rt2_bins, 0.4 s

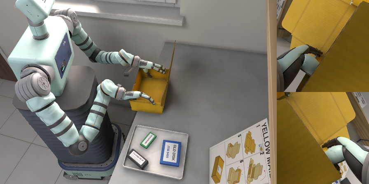R 470 -124 53, 57 -23 -79, 80 -6 60, 78, tips 25 -5 103, 18 82 106, 3 90 105. L 522 93 47, 58 2 -81, -79 26 -56, 81, tips 17 5 104, 18 -89 104, 3 -90 105. Base. Camera 568 -804 952, -12 64 -76, 99 7 -9

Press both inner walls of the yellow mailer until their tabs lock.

0 127 130 132 127 98 124 55 128 128 128 127 129 128 128 128 128 126 129 132 120 106 125 0 128 128 128 128 128 128 128 128 128 128 128 128
